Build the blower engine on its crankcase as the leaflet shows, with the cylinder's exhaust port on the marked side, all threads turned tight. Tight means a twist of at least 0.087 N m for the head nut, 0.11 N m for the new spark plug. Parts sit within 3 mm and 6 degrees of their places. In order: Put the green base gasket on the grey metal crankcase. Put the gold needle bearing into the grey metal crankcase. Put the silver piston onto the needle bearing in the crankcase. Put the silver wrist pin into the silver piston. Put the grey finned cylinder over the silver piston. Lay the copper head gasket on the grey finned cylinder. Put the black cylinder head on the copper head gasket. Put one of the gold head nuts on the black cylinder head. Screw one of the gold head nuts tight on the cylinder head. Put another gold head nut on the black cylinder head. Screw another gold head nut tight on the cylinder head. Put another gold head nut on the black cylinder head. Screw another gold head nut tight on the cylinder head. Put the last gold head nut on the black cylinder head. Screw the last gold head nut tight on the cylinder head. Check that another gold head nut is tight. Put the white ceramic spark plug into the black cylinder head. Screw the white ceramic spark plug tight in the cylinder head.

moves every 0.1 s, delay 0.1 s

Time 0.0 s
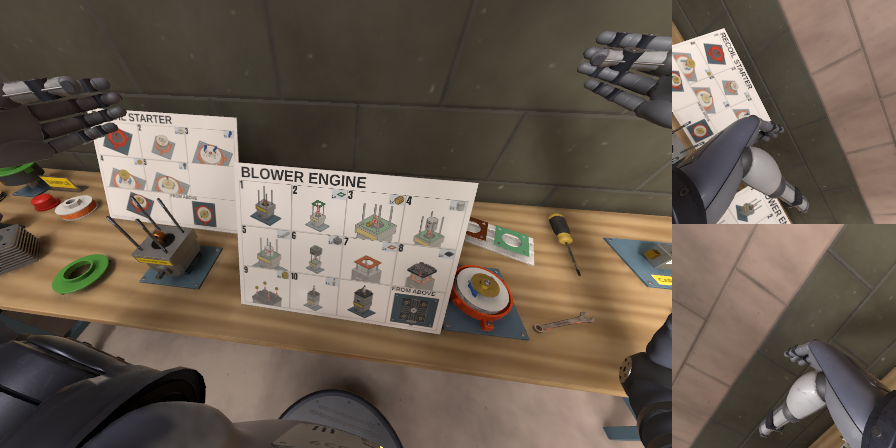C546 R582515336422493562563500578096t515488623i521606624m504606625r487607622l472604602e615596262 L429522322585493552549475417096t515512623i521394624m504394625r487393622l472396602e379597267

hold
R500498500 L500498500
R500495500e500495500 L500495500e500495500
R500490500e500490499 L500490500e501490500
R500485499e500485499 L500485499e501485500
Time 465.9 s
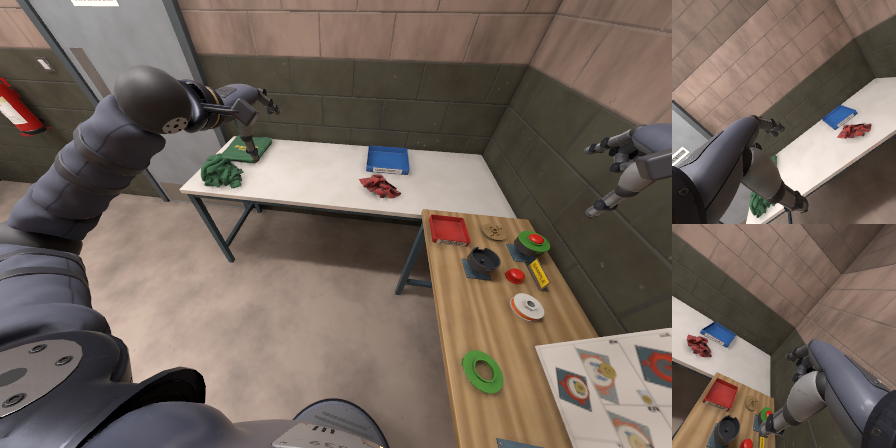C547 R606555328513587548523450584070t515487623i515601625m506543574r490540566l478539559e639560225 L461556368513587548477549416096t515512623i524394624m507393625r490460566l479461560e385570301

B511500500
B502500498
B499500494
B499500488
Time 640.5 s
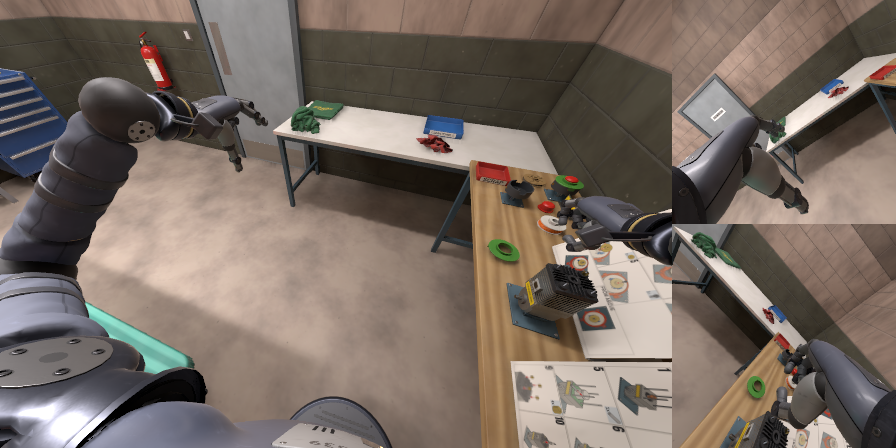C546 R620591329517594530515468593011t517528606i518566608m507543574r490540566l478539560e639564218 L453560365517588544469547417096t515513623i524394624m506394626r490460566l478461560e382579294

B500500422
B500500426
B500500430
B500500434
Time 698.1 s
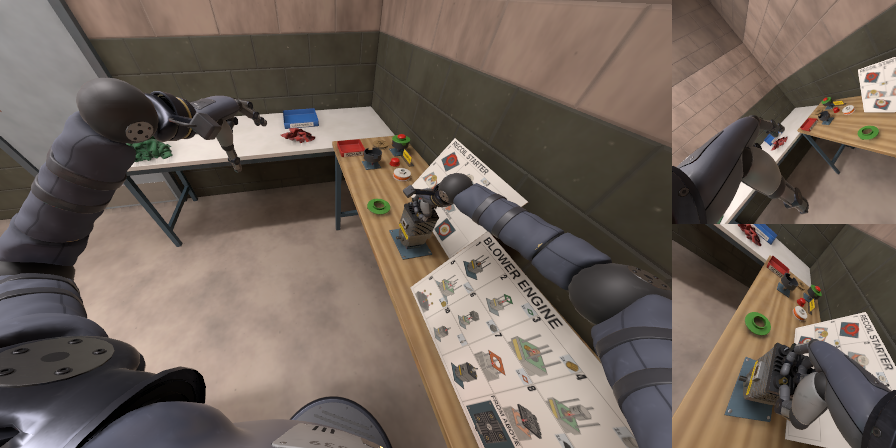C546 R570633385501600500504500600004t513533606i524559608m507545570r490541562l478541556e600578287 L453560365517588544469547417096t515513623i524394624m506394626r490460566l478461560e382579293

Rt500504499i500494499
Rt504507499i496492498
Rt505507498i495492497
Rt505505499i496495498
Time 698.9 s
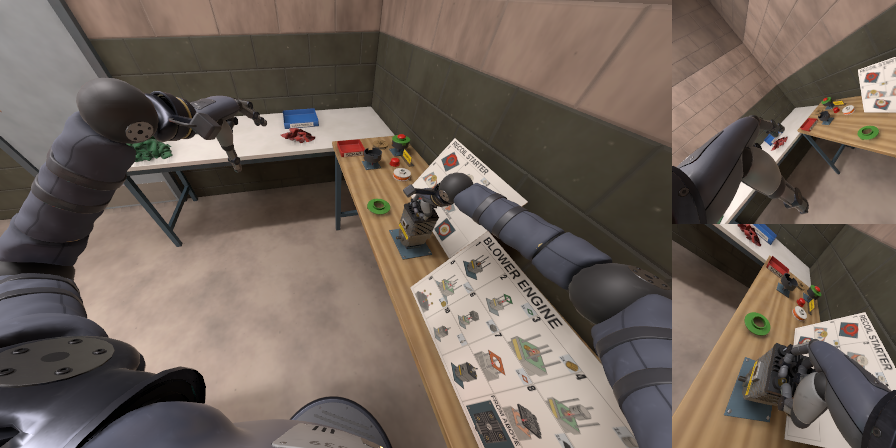C546 R570633385501600500504500600000t513536607i524554609m507545570r490541562l478541556e600577287 L453560365517588544469547417096t515513623i524394624m506394626r490460566l478461560e382579293

Rt506505497i497495496
Ri497495497
Rt504506497
hold
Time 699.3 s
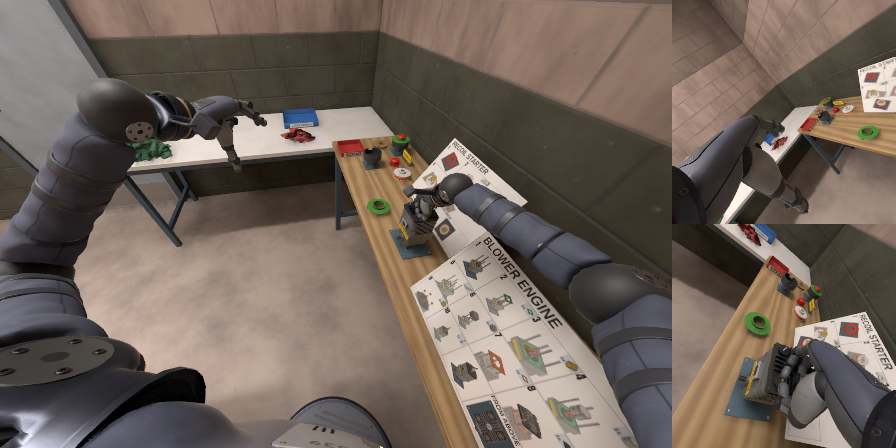C546 R570633385500600500504500600000t517535607i519555608m507545570r490541562l478541556e600578287 L453560365517588544469547417096t515513623i524394624m506394626r490460566l478461560e382579293

Rt502499499i500502499
Rt502498499i500505499
Rt501497500
Rt497499500i503503500
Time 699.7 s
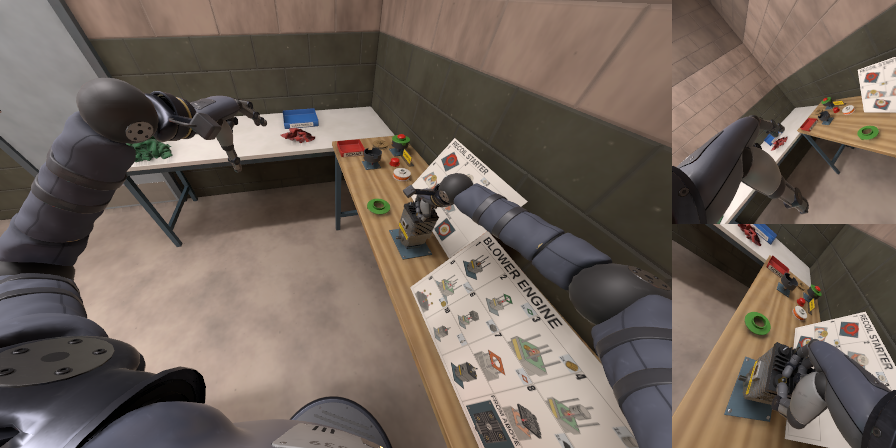C546 R570633385500600500504500600004t519533606i519558607m507545570r490541562l478541556e600578287 L453560365517588544469547417096t515513623i524394624m506394626r490460566l478461560e382579294

Rt492500500i506499500
Rt490502500i509497500
Rt492502500i506496500
Rt497503500i502495500
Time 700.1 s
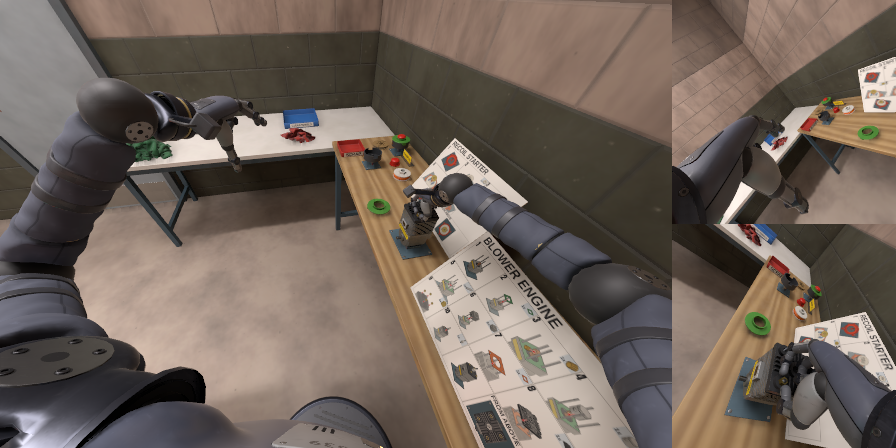C546 R570633385501600500504500600003t511533606i526558607m507545570r490541562l478541556e600578287 L453560365517588544469547417096t515513623i524394624m506394626r490460566l478461560e382579293

Rt502506499i497493499
Rt505508498i495492497
Rt506505499
hold
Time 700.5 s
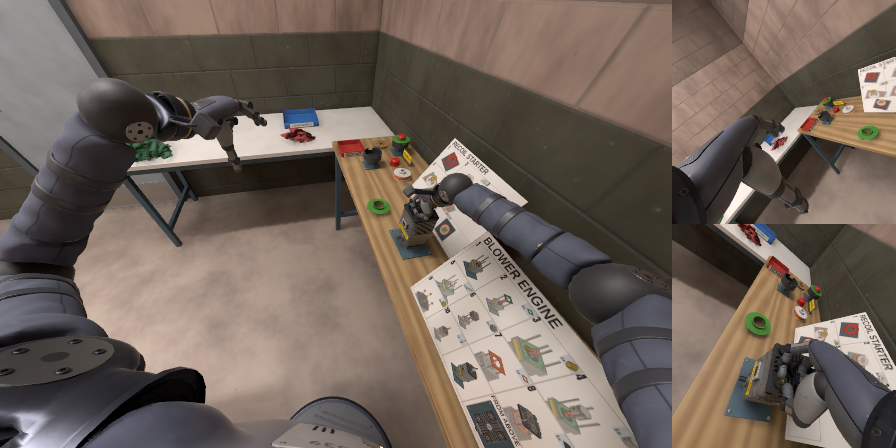C546 R570633385501600500504500600000t510537606i525554608m507545570r490541562l478541556e600577287 L453560365517588544469547417096t515513623i524394624m506394626r490460566l478461560e382579293

Ri497495497
Rt505504498i496495497
Rt506504497
Rt506505497i496495496
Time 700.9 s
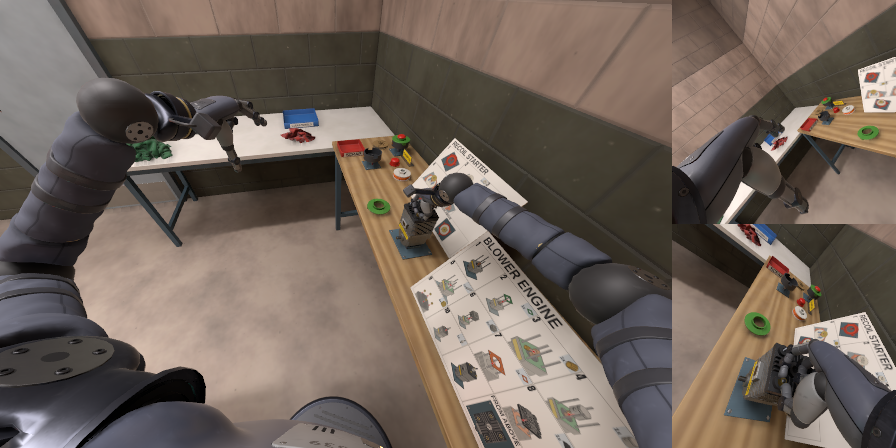C546 R570633385500600500504500600000t513536607i523555609m507545570r490541562l478541556e600577287 L453560365517588544469547417096t515513623i524394624m506394626r490460566l478461560e382579293

Rt506505497
Rt506506497
Ri500494497
Rt503499500i499500500
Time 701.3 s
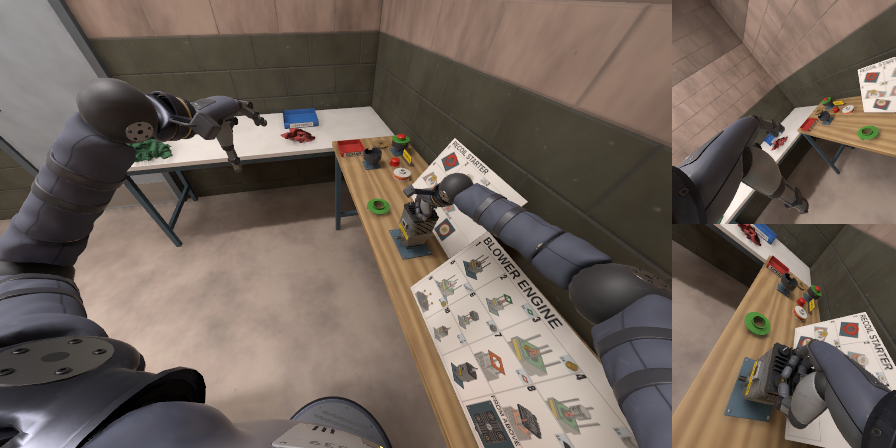C546 R570633385500600500504500600000t517535607i519555608m507545570r490541562l478541556e600578287 L453560365517588544469547417096t515513623i524394624m506394626r490460566l478461560e382579293

Rt502498499i499504499
Rt502497499i500505499
R500500500t499499499i502503499
Rt494500500i505501500
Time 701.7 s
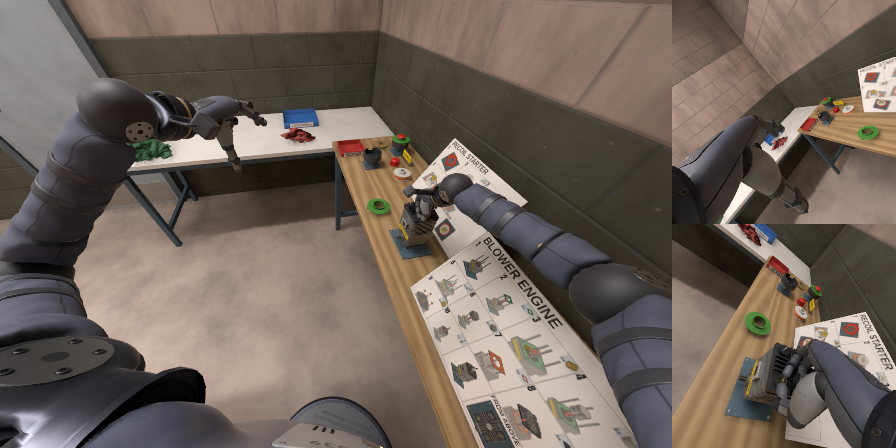C546 R570633385500600500504500600005t519532606i518559607m507545570r490541562l478541556e600578287 L453560365517588544469547417096t515513623i524394624m506394626r490460566l478461560e382579293

Rt491501500i508498500
Rt490502500i507497500
Rt495503500i504495500
Rt501505500i499494499
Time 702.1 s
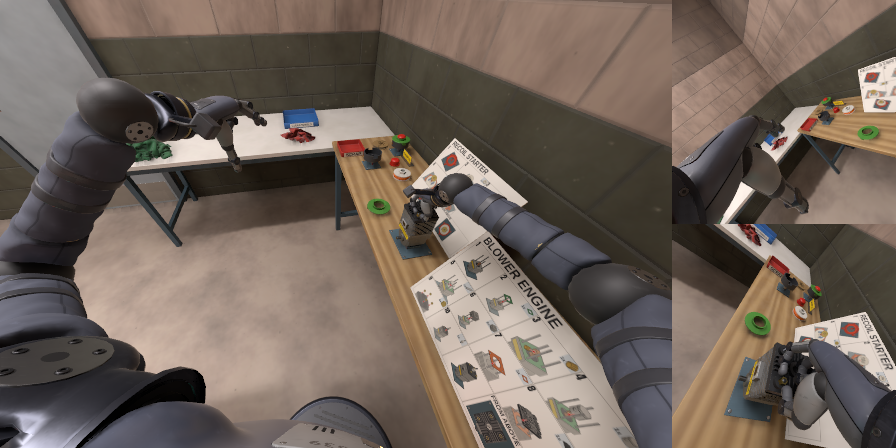C546 R570633385501600500504500600003t509534606i527558607m507545570r490541562l478541556e600578287 L453560365517588544469547417096t515513623i524394624m506394626r490460566l478461560e382579293

Rt505507499i496492498
Rt506506499i495493498
hold
Ri497495497
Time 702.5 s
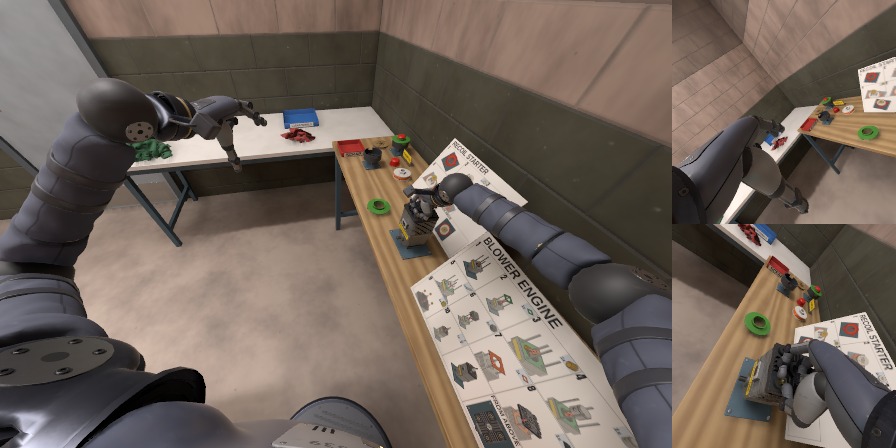C546 R570633385501600500504500600000t511537607i525554608m507545570r490541562l478541556e600578287 L453560365517588544469547417096t515513623i524394624m506394626r490460566l478461560e382579293

hold
Rt505505498
Ri497495497
hold
Rt505504497
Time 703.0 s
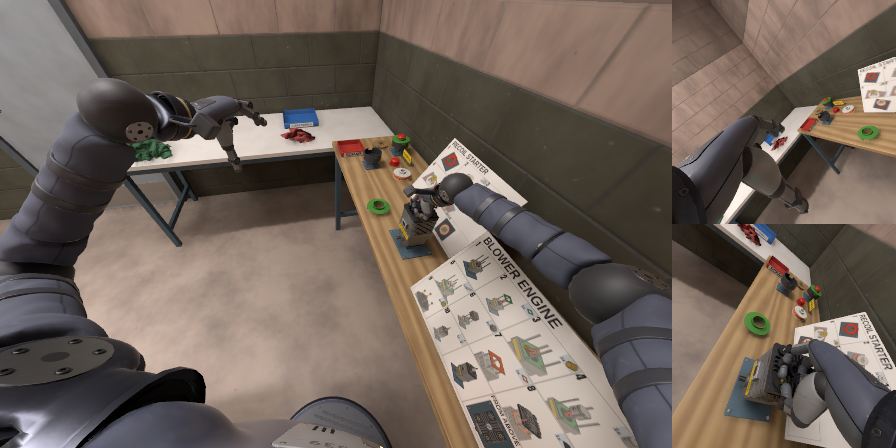C546 R570633385500600500504500600000t512536607i524554608m507545570r490541562l478541556e600577287 L453560365517588544469547417096t515513623i524394624m506394626r490460566l478461560e382579293

hold
Rt501499499i499500499
Rt500499500i501502499
Rt499498499i502504499
Rt499498500
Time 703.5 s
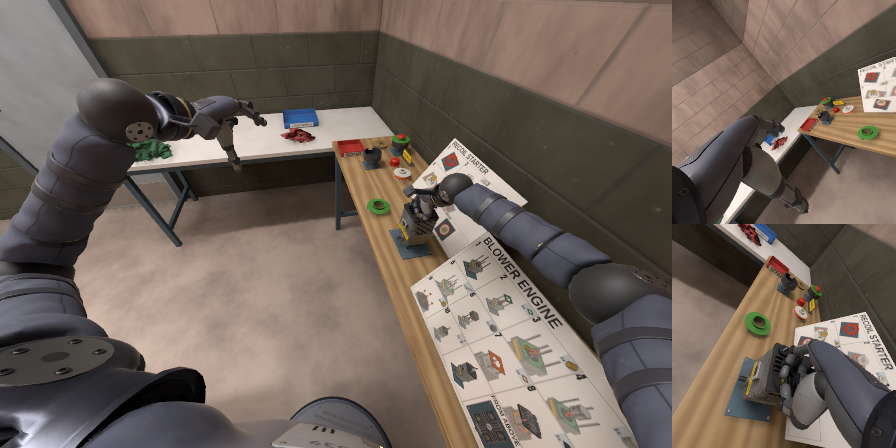C546 R570633385500600500504500600000t513535606i522555608m507545570r490541562l478541556e600578287 L453560365517588544469547417096t515513623i524394624m506394626r490460566l478461560e382579293

Rt498499500i503501500
Rt496500500i503499500
Rt496501500i503498500
Rt497502500i501498500
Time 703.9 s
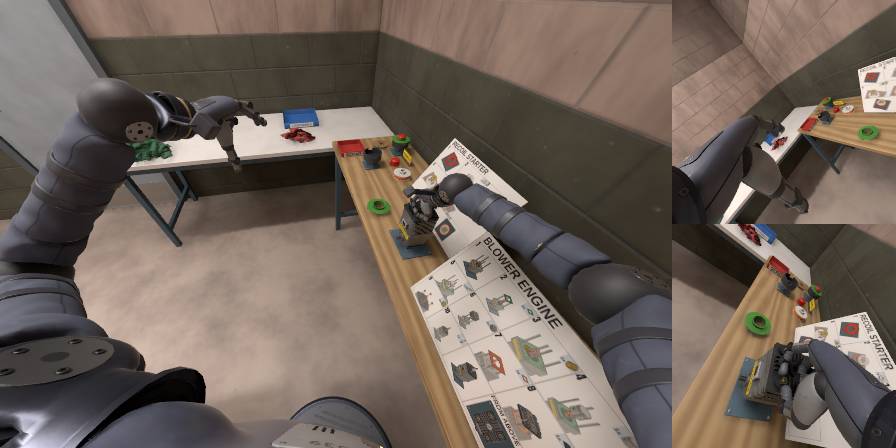C546 R570634385501600500504500600003t511533606i526558608m507545570r490541562l478541556e600578287 L453560365517588544469547417096t515513623i524394624m506394626r490460566l478461560e382579293

Rt501503499i499496499
Rt504506499i496494498
Rt506507498i495492497
Rt505505499i496494498
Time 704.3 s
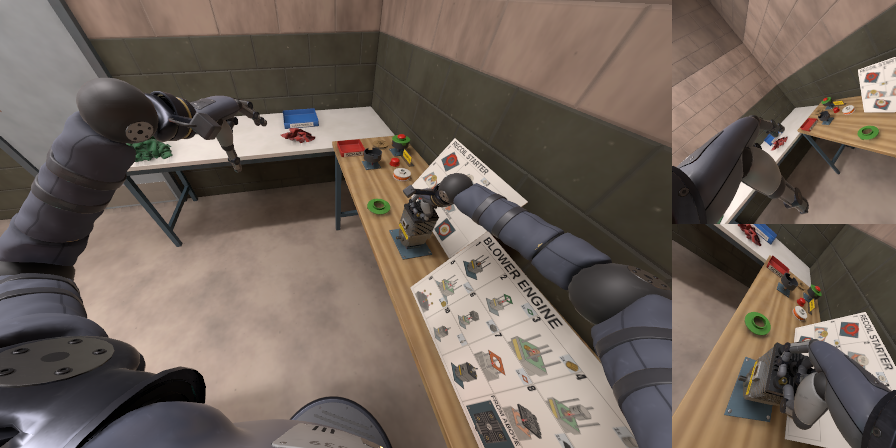C546 R570633385501600500504500600000t510536606i526554607m507545570r490541562l478541556e600578287 L453560365517588544469547417096t515513623i524394624m506394626r490460566l478461560e382579293

Ri497495498
hold
hold
Rt504504498
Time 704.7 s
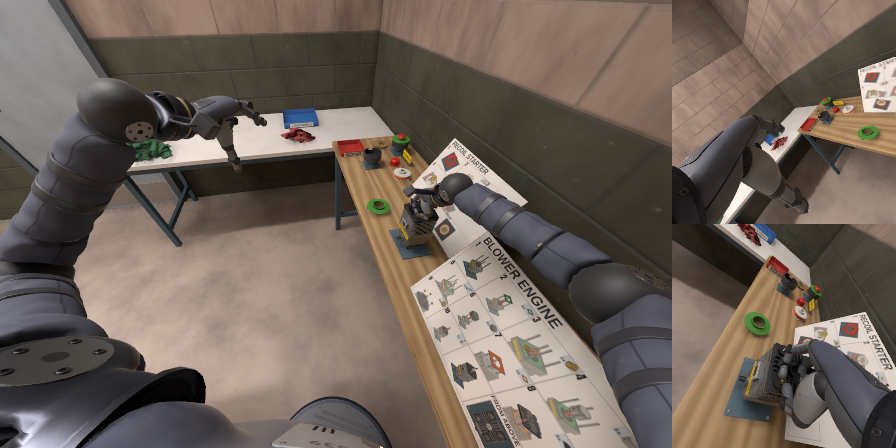C546 R570633385501600500504500600000t511537606i524554608m507545570r490541562l478541556e600577287 L453560365517588544469547417096t515513623i524394624m506394626r490460566l478461560e382579293

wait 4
Rt503504498i499496497
Rt500500499i501499498
Rt498498500i503503499
Rt498497500
Rt501497500i499504500
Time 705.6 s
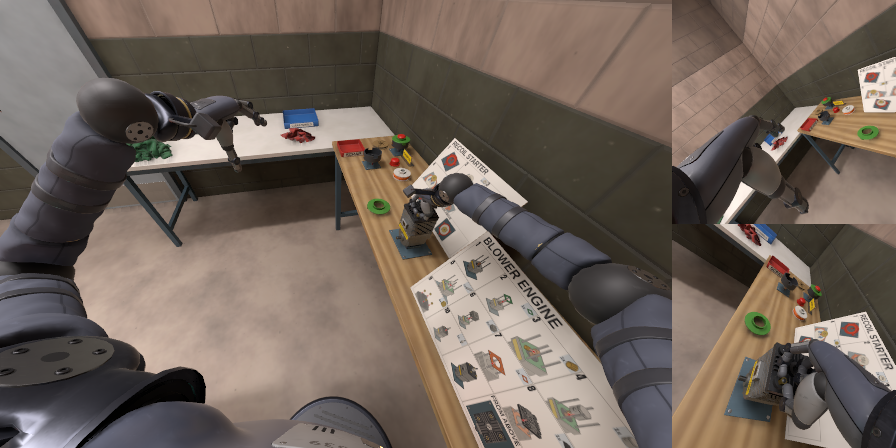C546 R570633385500600500504500600000t510536606i526555607m507545570r490541562l478541556e600578287 L453560365517588544469547417096t515513623i524394624m506394626r490460566l478461560e382579293

Rt505497500i496504500
Rt507498500i494503500
Rt499500500i501500500
Rt500500501i499501500m500499502r500500501
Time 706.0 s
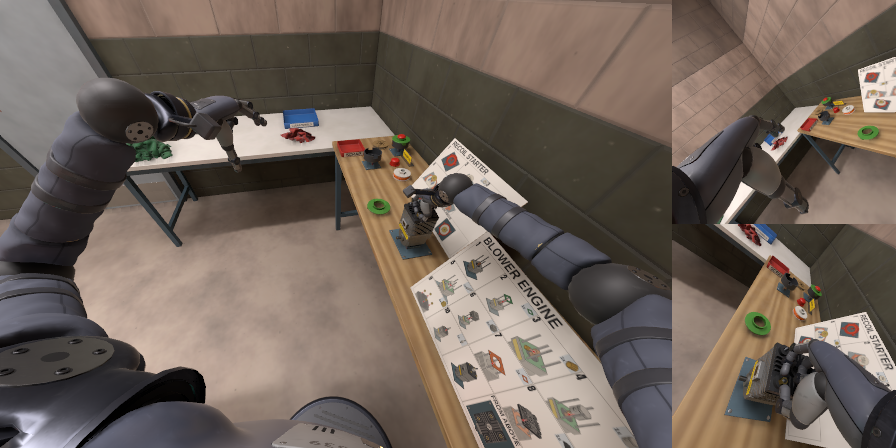C546 R570634385501600500504500600005t515533606i522560607m507545570r490541562l478541556e600578287 L453560365517588544469547417096t515513623i524394624m506394626r490460566l478461560e382579293

Rt503499500i496503500m500499504r500500502l500500502
Rt505498500m500499504
R500500500500498500500i496502501r499500502
R500500500500495500500l500499501
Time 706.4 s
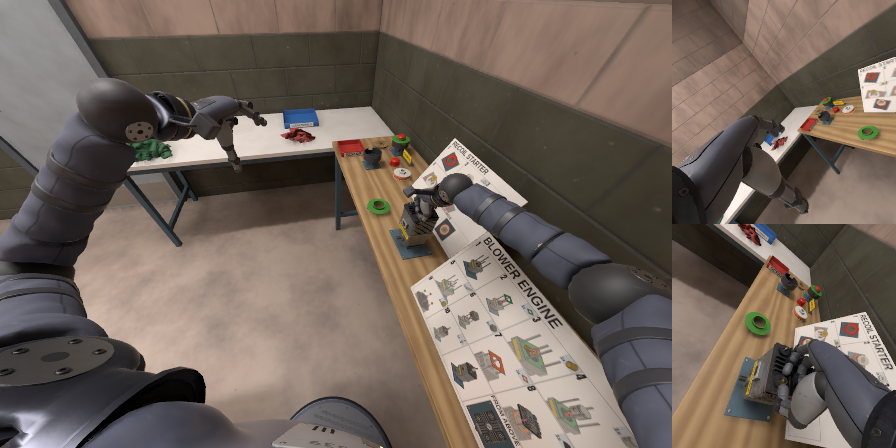C546 R570633385501600500504500600006t517532606i519562607m507544573r490541564l478541558e600578287 L453560365517588544469547417096t515513623i524394624m506394626r490460566l478461560e382579293

R500500500500492500500i499500500r500499501l501498502
R500500500500487500500r500499502
R500500499500484501500
R500500499500484501500
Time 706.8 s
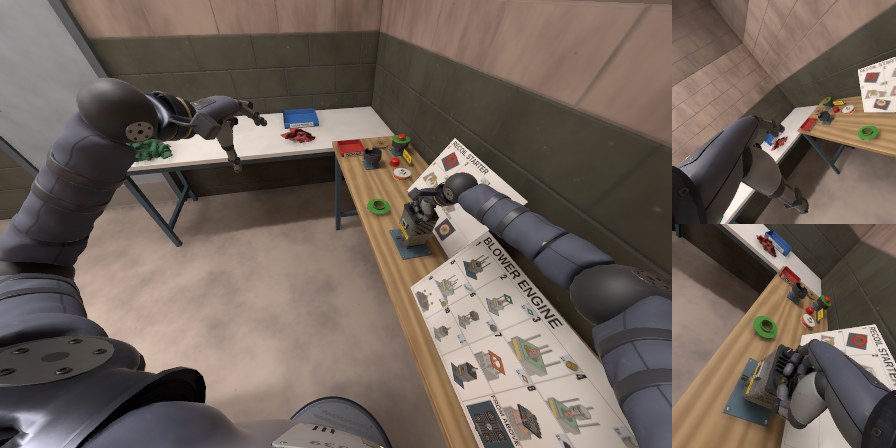C546 R569633385501600500488500599007t517531606i518562608m507544574r490540566l479539560e600578286 L453560365517588544469547417096t515513623i524394624m506394626r490460566l478461560e382579293

R499500500500486500500
R499500500500489500500
R499500500500492501500
hold
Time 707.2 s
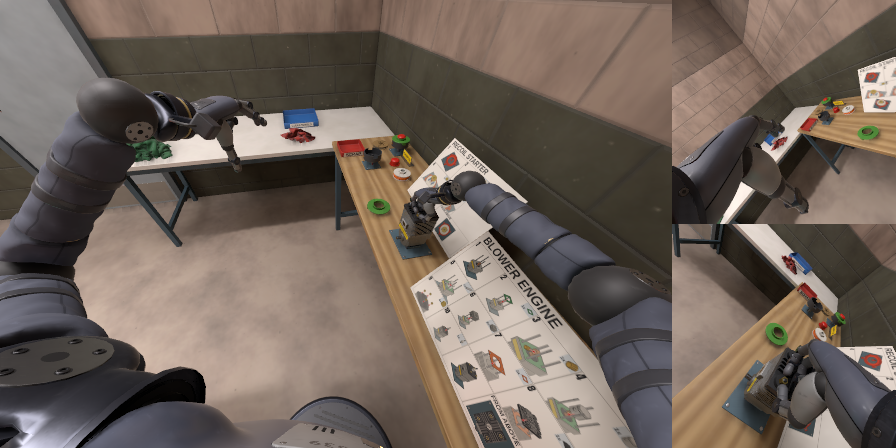C546 R569633385500600500469500595007t517531606i518562608m507544574r490540566l479539560e600578286 L453560365517588544469547417096t515513623i524394624m506394626r490460566l478461560e382579293

hold
hold
Rt500505500i501495500
hold
hold
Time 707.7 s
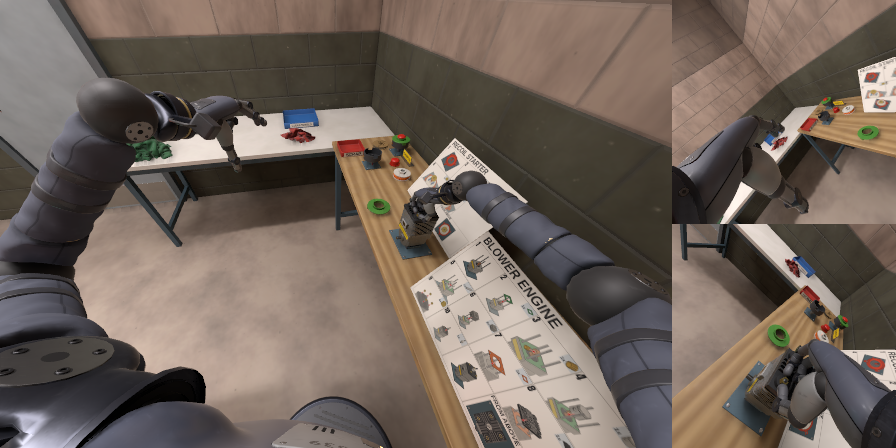C546 R569633385499600500467500594004t517533606i518560608m507544574r490540566l479539560e600579286 L453560365517588544469547417096t515513623i524394624m506394626r490460566l478461560e382579293

Rt500498500i500495500
Ri500499500
Rt501506496i501493496m500500499r500500498l500500498
Rt502513493i503489492m500500497r500500497
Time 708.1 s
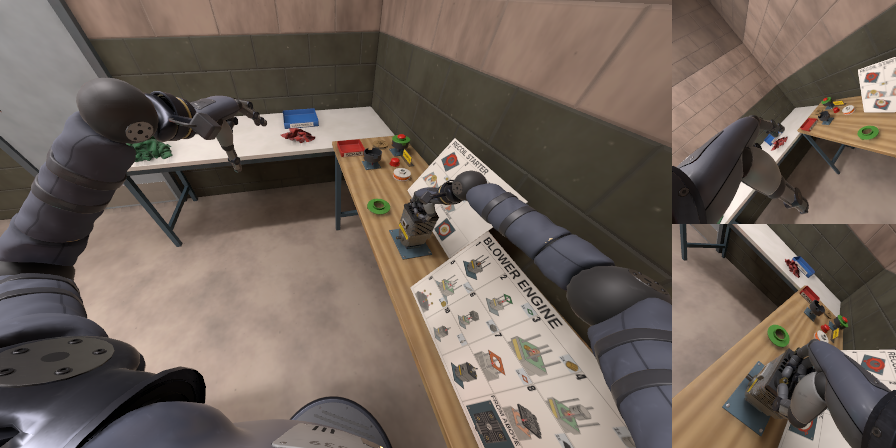C546 R569633385499600500467500595003t517533606i519557608m507544574r490540566l479539560e600579286 L453560365517588544469547417096t515513623i524394624m506394626r490460566l478461560e382579293

Rt501509496i502492495l501500497
R500499499i500492496m500500497r500500497l501501497
Rt501508496i496492495m500500497r500500497
Rt502508496i499491495m500500497l501500498
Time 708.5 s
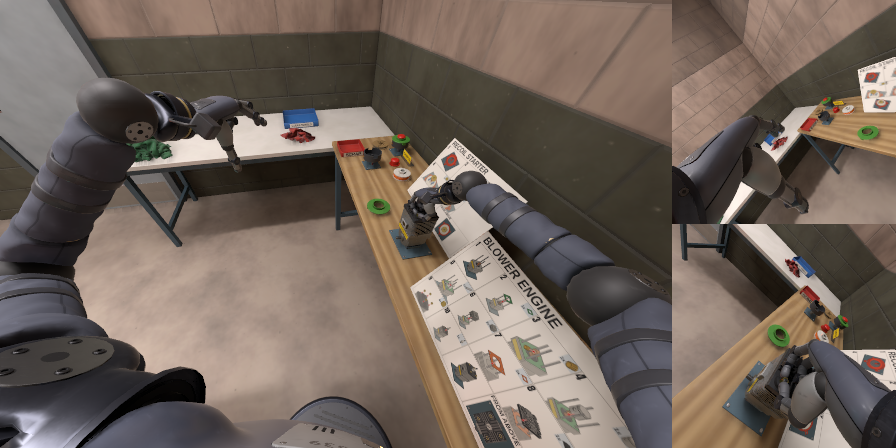C546 R569633385499600500467500594000t517536605i521556608m507544570r490540563l479539556e600579286 L453560365517588544469547417096t515513623i524394624m506394626r490460566l478461560e382579293

Rm500500497r500500497l500500498
Rt502507497i501492496m500500497l500500498
R501500500500502499500m500500497r500501497l500500498
R501500500500506499500m500500497r500501497l500501498
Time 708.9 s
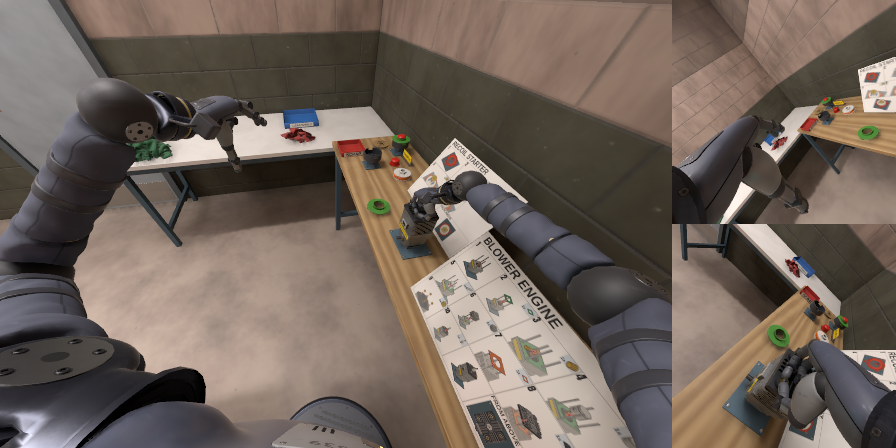C546 R569633385499600500468500595000t517535606i519556608m507544566r490540560l479540554e600579286 L453560365517588544469547417096t515513623i524394624m506394626r490460566l478461560e382579293

R501500499500511500500m500500497l500501498
R501500499500515500500m500501498r500501498e504495499
R501500499500517500500l500501499
R501500499500518500500
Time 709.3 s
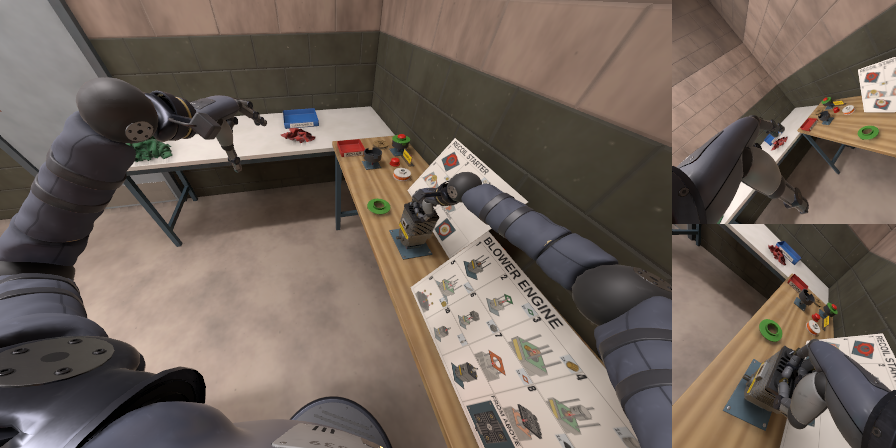C546 R569633385500600500485500599000t517535606i519556608m507544563r490541557l478541552e601577286 L453560365517588544469547417096t515513623i524394624m506394626r490460566l478461560e382579293

R501500499500518500500r500501499l500501499
R501500499500517500500t502508496i502492495
R501500499500517500500i502491494r499501499
R501500499500516500500
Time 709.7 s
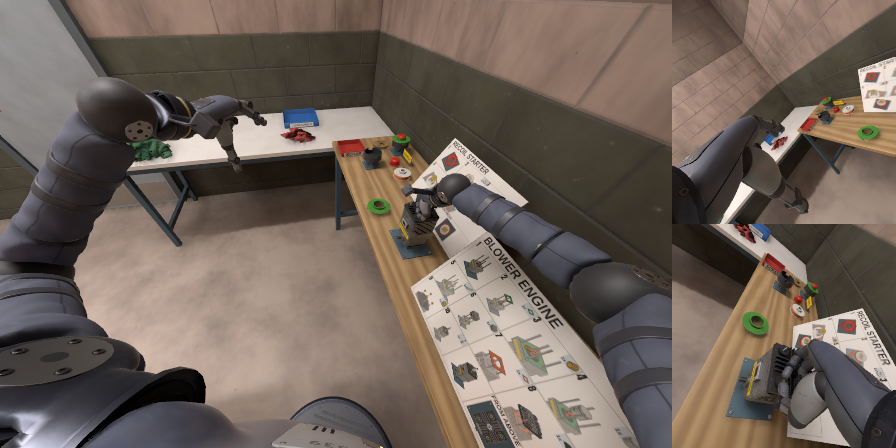C546 R569633385500600500512500599000t517535606i519556608m507545563r490542556l478542551e600577287 L453560365517588544469547417096t515513623i524394624m506394626r490460566l478461560e382579293

R501500499500512500500t502509496
R501500499500508500500i502490494r500501500
R501499499500507500500t502511495i502489493
R501499499500507500500t502512494i502488492
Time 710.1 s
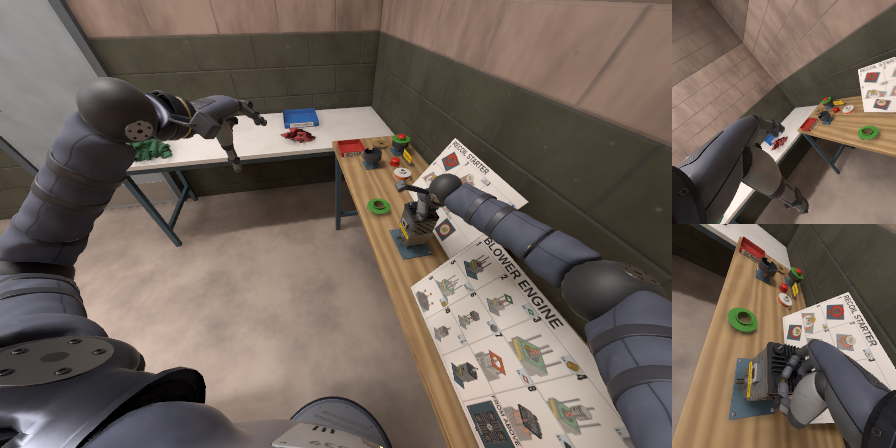C546 R570633385500600501528499596000t518535606i520556608m507545563r490543556l478542551e598577288 L453560365517588544469547417096t515513623i524394624m506394626r490460566l478461560e382579293

R500500499500507500500
R499500499500506500500t502513493i500486491
R500500499500506500500
R500500499500507500500t503515492i502485490
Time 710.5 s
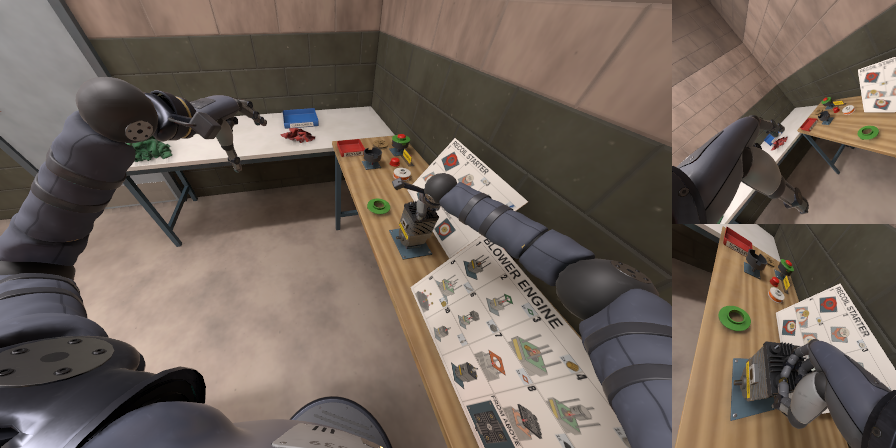C546 R569633384500600501538499593000t517536606i520556608m507545563r490543556l478542551e597578289 L453560365517588544469547417096t515513623i524394624m506394626r490460566l478461560e382579293

R501500499500507500500t503517491i503483489e496496504
R501500499499507501500t503518490i504482488
R501500499499507500500i504482487
R501500499500507500500
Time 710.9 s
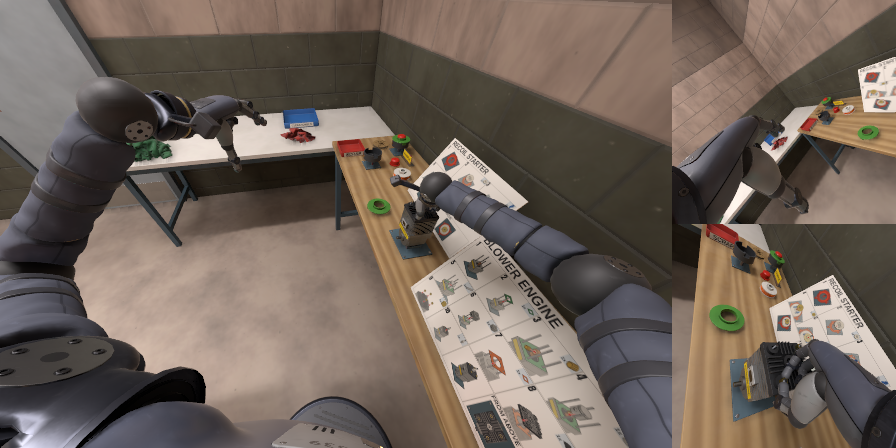C546 R569633385500600500547500588000t517536606i519556608m507545563r490543556l478542551e595577290 L453560365517588544469547417096t515513623i524394624m506394626r490460566l478461560e382579293

R501500498500507500500
R501500498500507500500
R501500498500507500500
R501500498500507500500
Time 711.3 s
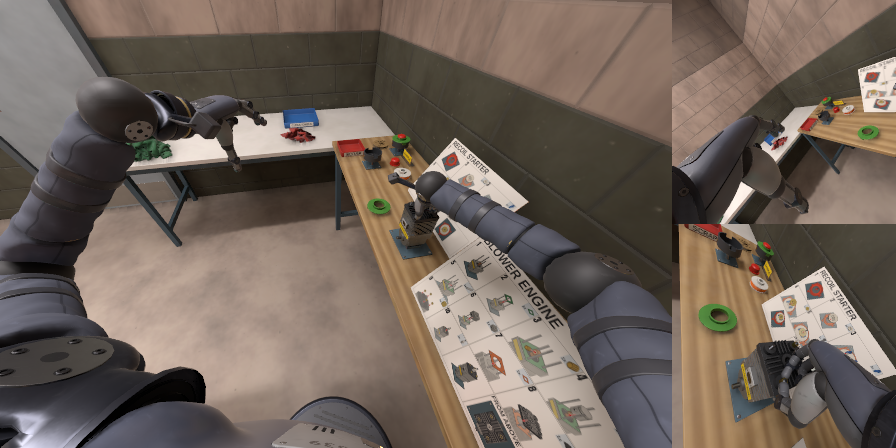C546 R569633384500600501556499583000t517536606i519556608m507545563r490543556l478542551e593577291 L453560365517588544469547417096t515513623i524394624m506394626r490460566l478461560e382579293

R501500498500507500500
R501500498500507500500
R501500498500507500500
R501500498499506501500
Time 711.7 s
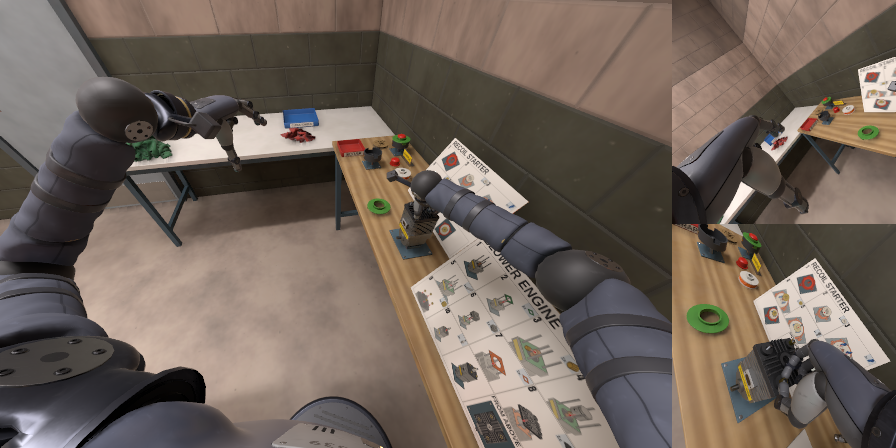C546 R569633384501600501565499576000t517536606i519556608m507545563r490543556l478542551e590577292 L453560365517588544469547417096t515513623i524394624m506394626r490460566l478461560e382579293

R501500498499504501500
hold
R501500498500500500500
hold
